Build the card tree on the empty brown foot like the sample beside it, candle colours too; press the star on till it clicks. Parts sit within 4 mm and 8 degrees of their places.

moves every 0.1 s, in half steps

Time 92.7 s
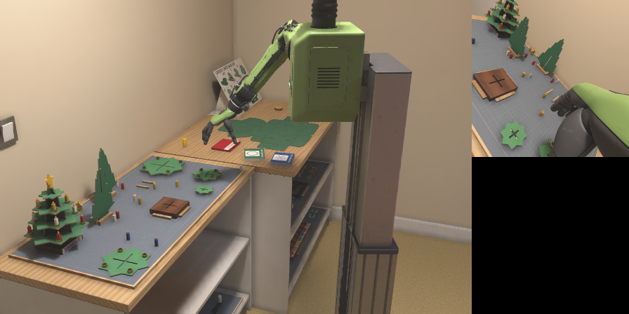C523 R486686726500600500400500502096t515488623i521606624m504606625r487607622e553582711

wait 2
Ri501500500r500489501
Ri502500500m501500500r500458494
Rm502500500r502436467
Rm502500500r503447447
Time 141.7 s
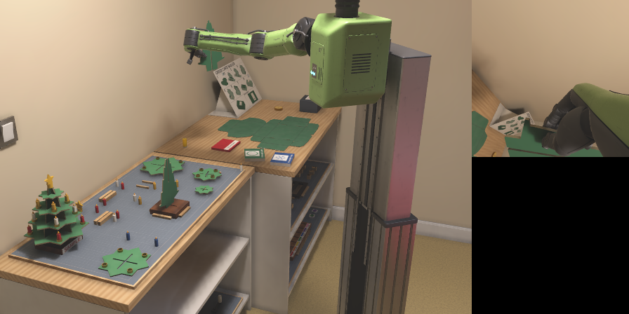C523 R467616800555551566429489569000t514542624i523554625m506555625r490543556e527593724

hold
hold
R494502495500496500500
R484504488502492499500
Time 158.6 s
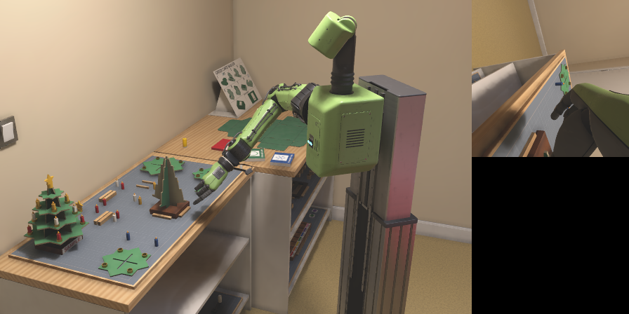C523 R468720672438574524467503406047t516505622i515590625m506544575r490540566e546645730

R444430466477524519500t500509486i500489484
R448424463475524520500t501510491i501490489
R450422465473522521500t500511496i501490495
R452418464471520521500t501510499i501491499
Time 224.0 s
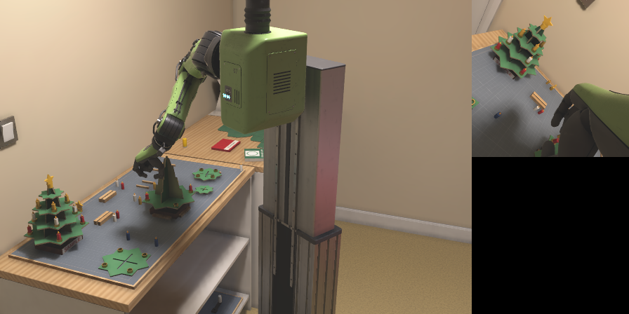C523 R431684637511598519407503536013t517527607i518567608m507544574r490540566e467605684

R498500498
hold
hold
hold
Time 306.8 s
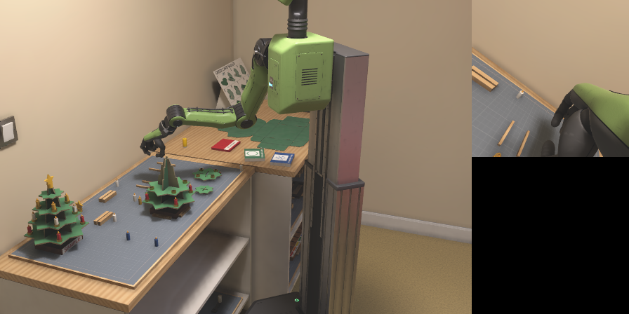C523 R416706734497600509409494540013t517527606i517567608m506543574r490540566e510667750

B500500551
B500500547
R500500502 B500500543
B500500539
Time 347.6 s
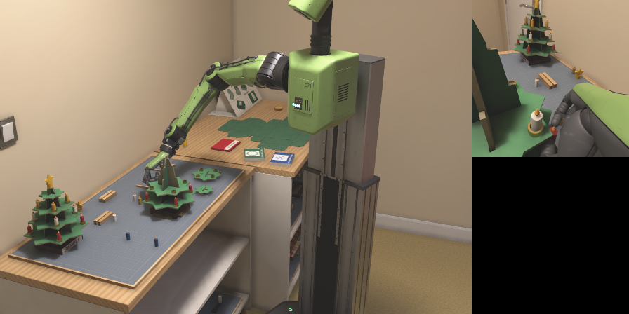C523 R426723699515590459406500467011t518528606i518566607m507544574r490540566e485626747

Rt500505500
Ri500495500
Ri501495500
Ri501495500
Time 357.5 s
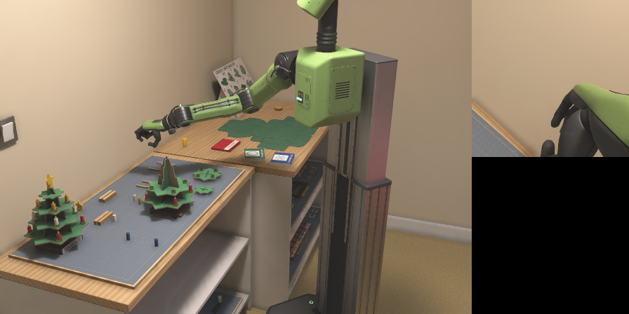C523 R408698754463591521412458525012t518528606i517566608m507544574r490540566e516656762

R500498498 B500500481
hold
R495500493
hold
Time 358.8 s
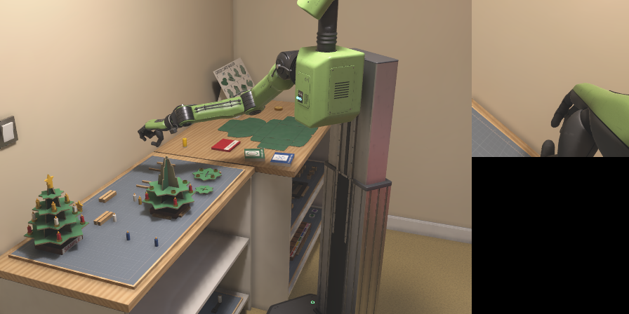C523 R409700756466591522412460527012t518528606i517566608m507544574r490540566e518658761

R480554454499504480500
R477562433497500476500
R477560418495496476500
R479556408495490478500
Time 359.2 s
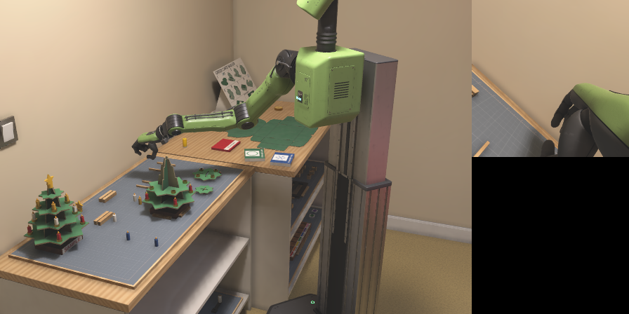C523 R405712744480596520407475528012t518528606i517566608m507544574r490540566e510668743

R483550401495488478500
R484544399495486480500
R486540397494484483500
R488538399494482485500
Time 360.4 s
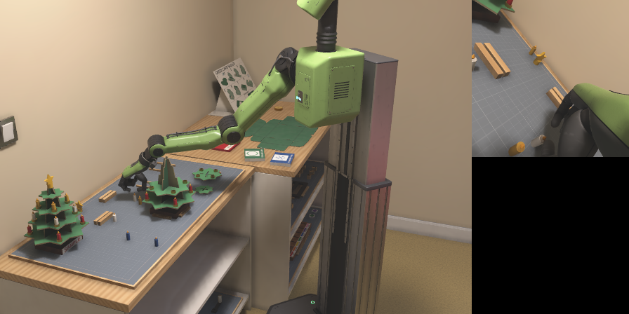C523 R401729702501599511400500506012t518528606i517566608m507544574r490540566e496669711

hold
R499494506500502502500
R498486516501504504500
R498480533499508506500
R500480546499512510500
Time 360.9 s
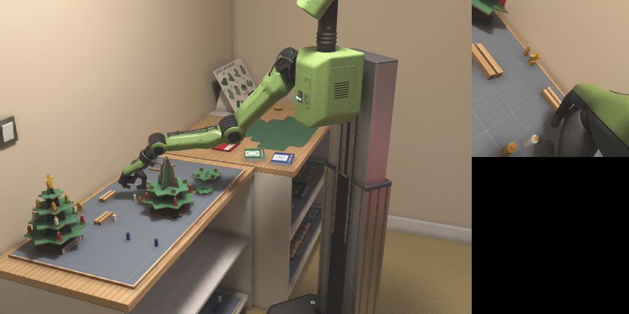C523 R401726705499599511400498509012t518528606i517566608m507544574r490540566e497670714

R503494550497514510500
R502510544495512511500
R502518530495508507500
R502516518497506505500
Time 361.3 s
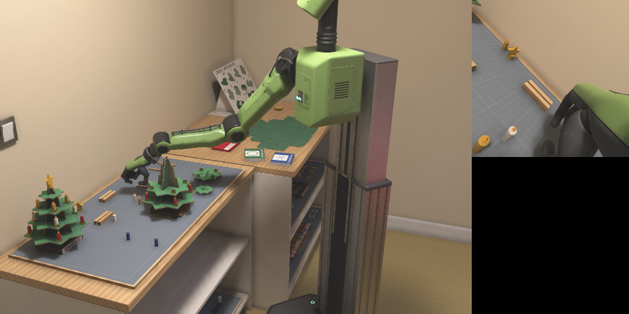C523 R401727714493599508402491518012t518528606i517566608m507544574r490540566e500671720

R501508508
R500502502500500500500
hold
hold
R500498500
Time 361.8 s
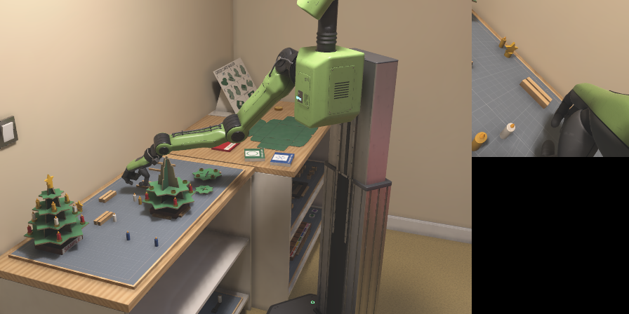C523 R401728715492599508402491519012t518528606i517566608m507544574r490540566e501671720

R500490500e500490500
R500476500e500476500
R500458500e500462502
R502446500e500456502
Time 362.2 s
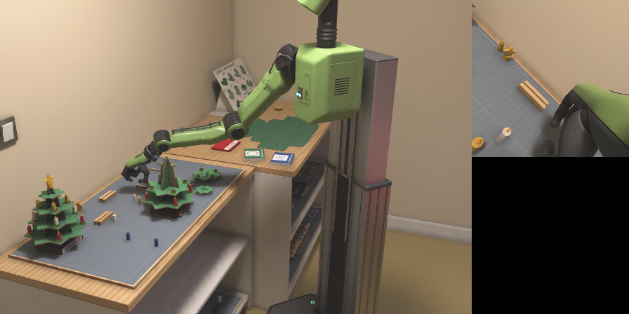C523 R401724715492599508402491519012t518528606i517566608m507544574r490540566e501667720

R502442502e503454504
R500448502e500454502
R500454500e500454500
R500458500e500454498
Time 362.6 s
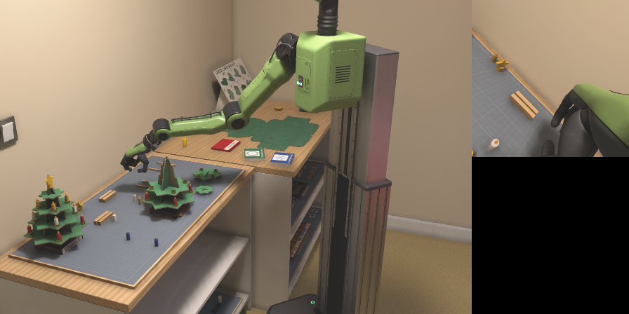C523 R401713715492599508402491519012t518528606i517566608m507544574r490540566e501657721

R500468500e497454496
R500482500
hold
hold
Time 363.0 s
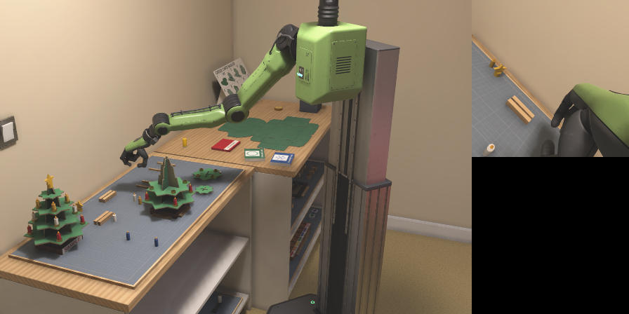C523 R401708715492599508402491519012t518528606i517566608m507544574r490540566e501651720

hold
hold
hold
B507500500
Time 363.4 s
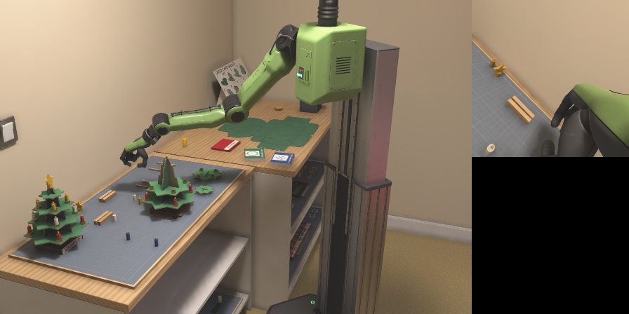C523 R401708715492599508402491519012t518528606i517566608m507544574r490540566e501651720

B520500500
B532500500
B533500500
B523500500
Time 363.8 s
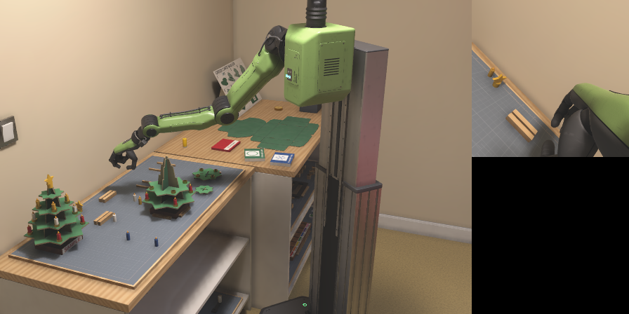C523 R389709710492599508402491519012t518528606i517566608m507544574r490540566e491651716

B509500505
B500500519
R512490502 B498500537
B499500548
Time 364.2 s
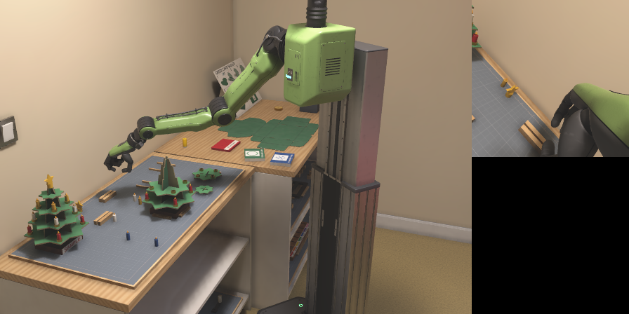C523 R388708698491599507401490512012t518528606i517566608m507544574r490540566e487651711

B500500544
B500500528
hold
R506496508
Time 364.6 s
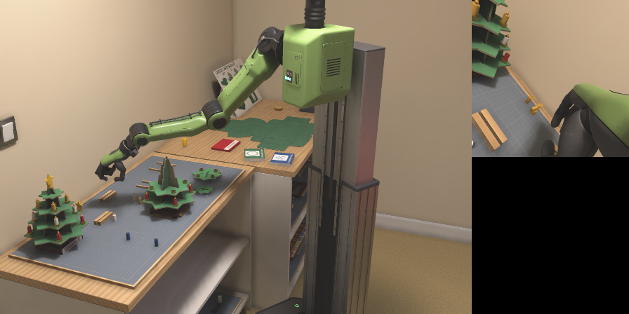C523 R385708684491599507401491505012t518528606i517566608m507544574r490540566e483651703

hold
hold
hold
hold
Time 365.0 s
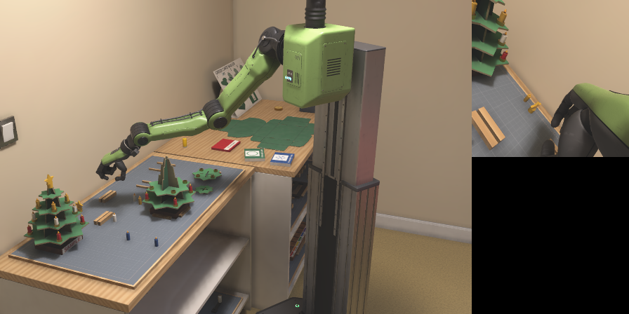C523 R385709685491599507401491506012t518528606i517566608m507544574r490540566e484651703

hold
hold
R506508506
R512520514502502498500
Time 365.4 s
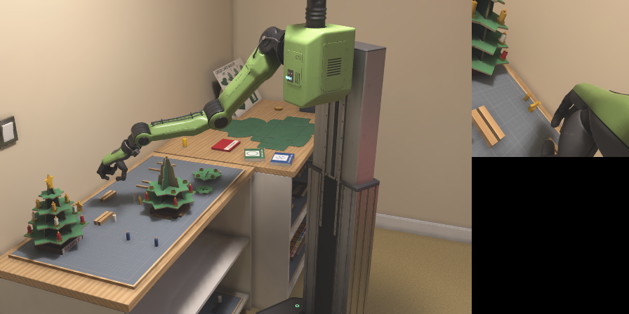C523 R386710686491599507401491506012t518528606i517566608m507544574r490540566e484652703

R524536528502504496500
R534550540502506494500
R546560552504508492500
R550564556504508492500
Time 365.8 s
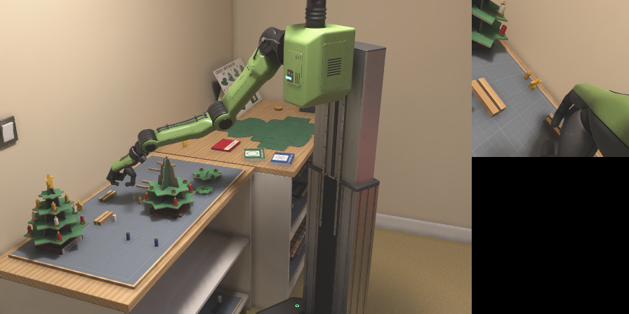C523 R394720694496599509401495510012t518528606i517566608m507544574r490540566e488654707

R546556550504506492500
R536544540502506494500
R524528528502504496500
R516518518
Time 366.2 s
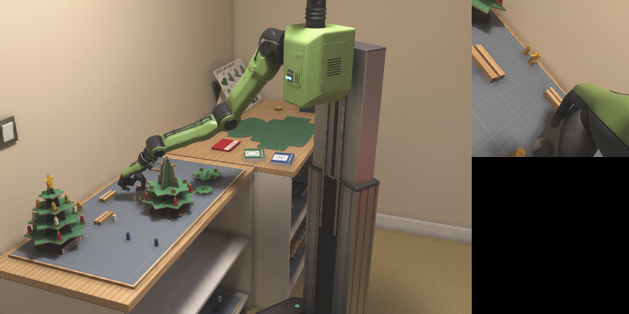C523 R401728702500599511401499513012t518528606i517566608m507544574r490540566e492656712

R508506508
hold
hold
hold
R498508498
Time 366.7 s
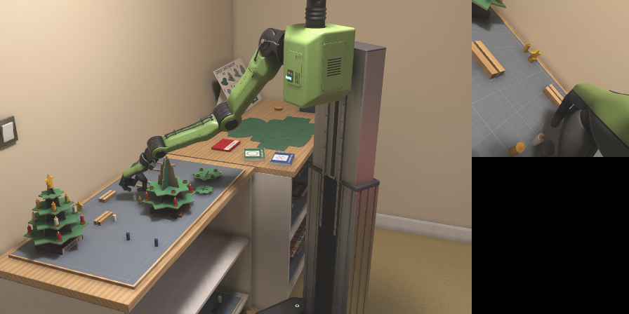C523 R401729703500599511401499513012t518528606i517566608m507544574r490540566e493656712

R498516500
R500528500500498498500
R500532498500496498500
R500528498
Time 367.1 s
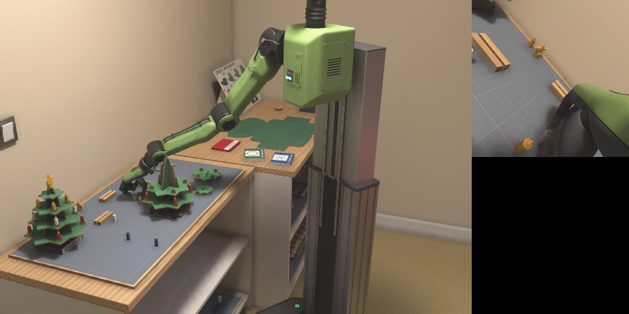C523 R401735702501599511401500511012t518528606i517566608m507544574r490540566e491656709

R502518498498498500500
R500508500
hold
hold
Rt500504500i501495499
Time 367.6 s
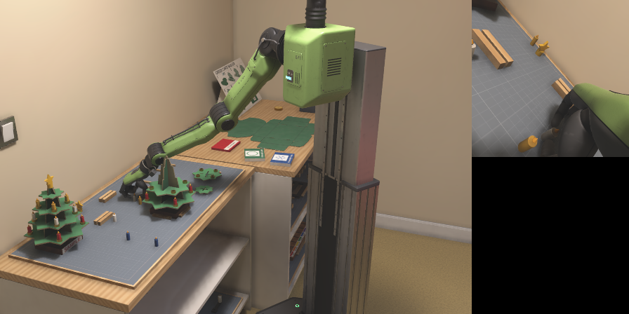C523 R401737702501599510401500511012t518528606i517566608m507544574r490540566e490655708

Rt500505500
Ri501495500
Ri501495500
Rt500502500i500496500
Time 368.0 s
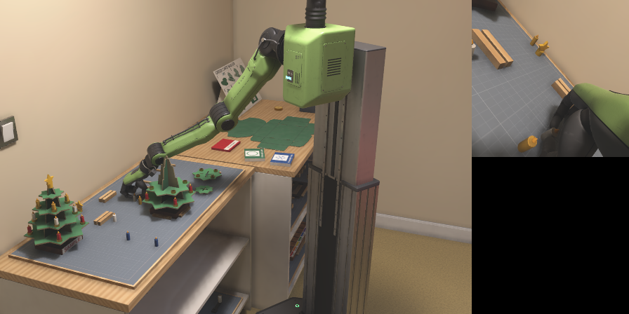C523 R401736702501599510401500511005t518532606i518560608m507544574r490540566e490655708

Ri500495500
Rt500503500i500495500
Rt500500499i500499499
R502500500t500502498i500498498m500500498r500500497
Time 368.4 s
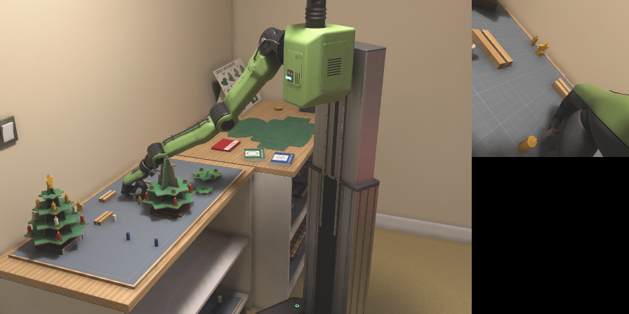C523 R401736702501599510401500511002t518533607i518557608m507544574r490540566e490655708

Rm500500497
Rt501504499i501496499r500500497
Rm500500497r500500497
Rt500503499i501496498m500500497r500500497
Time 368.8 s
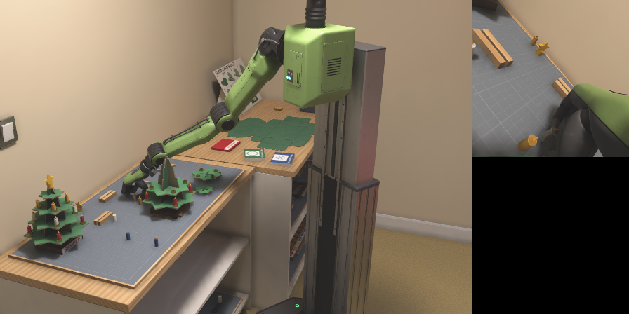C523 R401737702501599510401500511001t518534606i519557608m507544570r490540562e490655708

Rm500500497
Ri500496498m500500497r500500497
R500498500500500500500
R500488500m500500497r500501498
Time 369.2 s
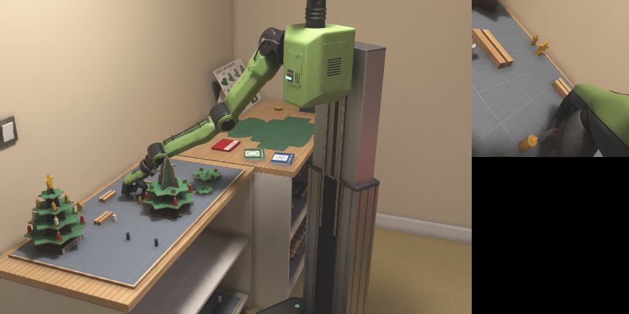C523 R401736702501599510401500511001t518534606i518557608m507544567r490540559e490655708

R500472504502502502500
R498448518504506502500
R500428532506512504500m500501499r499502499
R506412542506516506500
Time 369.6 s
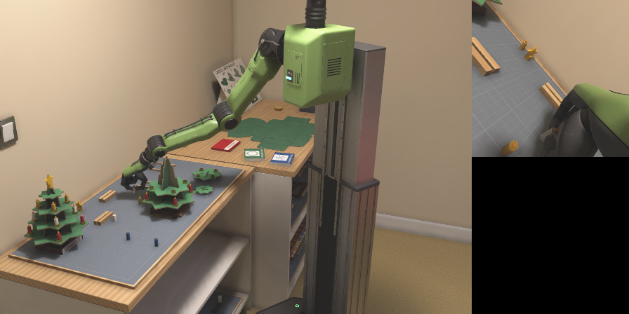C523 R401727706500599513401498515001t518534606i518557608m507544565r490541558e493656715

R518404546506518506500
R538404544506522506500
R560412536504524506500
R582428524502524506500
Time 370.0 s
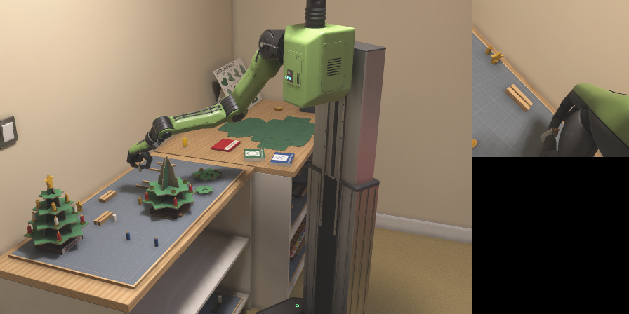C523 R408708715497599517405492530002t518534606i518557608m507545564r489543557e500653731

R596444516500524504500
R604456510498524502500
R602462504498522502500
R588470500498518502500
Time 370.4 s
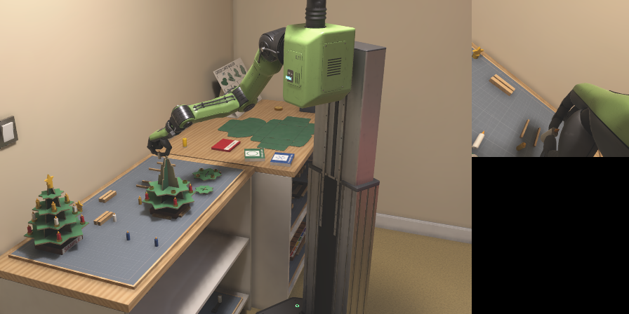C523 R428697718497599517411489545002t518534606i518557608m507545564r489543557e510647746

R570476498498514500500
R548486498
R530492498500504500500
R514496498
